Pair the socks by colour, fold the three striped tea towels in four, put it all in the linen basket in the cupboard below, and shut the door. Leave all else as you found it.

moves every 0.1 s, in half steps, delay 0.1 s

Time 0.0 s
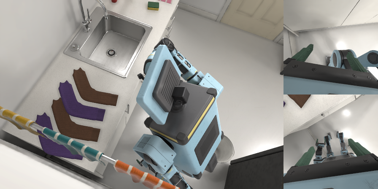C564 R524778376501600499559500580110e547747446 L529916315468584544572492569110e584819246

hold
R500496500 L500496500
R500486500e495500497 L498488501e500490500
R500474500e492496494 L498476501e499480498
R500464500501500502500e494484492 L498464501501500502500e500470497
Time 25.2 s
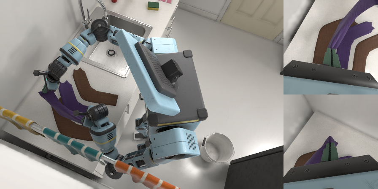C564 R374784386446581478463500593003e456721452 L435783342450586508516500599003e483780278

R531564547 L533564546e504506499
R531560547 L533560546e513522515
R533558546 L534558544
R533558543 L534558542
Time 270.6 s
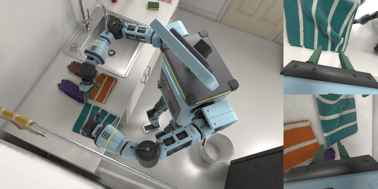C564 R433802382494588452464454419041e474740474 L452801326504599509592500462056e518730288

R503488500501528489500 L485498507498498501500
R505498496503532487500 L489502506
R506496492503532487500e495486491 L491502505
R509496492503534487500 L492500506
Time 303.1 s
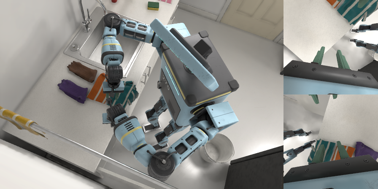C564 R472777372489597477402486484040e469721461 L473777337483598511597515517039e530711272

R508504506502524496500
R509512508502530493497
R510514510502532493500
R510514510503532495500
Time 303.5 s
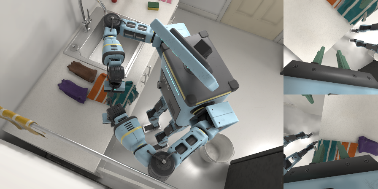C564 R474778374488597481401489503037e469721461 L473777337483598511597515517039e530711272

R508514509503532495500
R508514509502532493500
R509516508502532493500
R509516508504532492500
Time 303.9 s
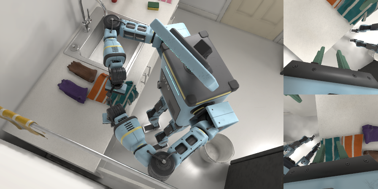C564 R475781376488598485404493527037e469723459 L473777337483598511597515517039e530711272

R508516506504534492500e498500491
R508514506502534493500
R507514505503532495500
R507516505503532495497
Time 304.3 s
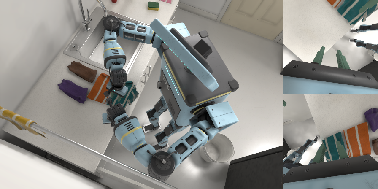C564 R477785377490599490414496550037e468723458 L473777337483598511597515517039e530711272

R508516504502532493497
R508516504502532493500
R505516503502532493500
R505516503502532493500
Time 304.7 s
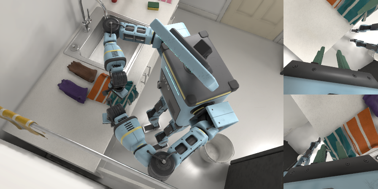C564 R479788378493600495429499570034e468726456 L473777337483598511597515517039e530711272

R506518501502532493500
R506518501503532495500
R504516499503532495500
R503514497501534494500
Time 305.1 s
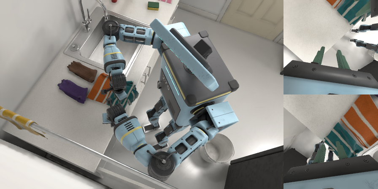C564 R480792379496600498448500585034e468729454 L473777337483598511597515517039e530711272

R503516497499534496500e499506496
R504516499500532497497
R505514496500532497497
R505516496499532496500
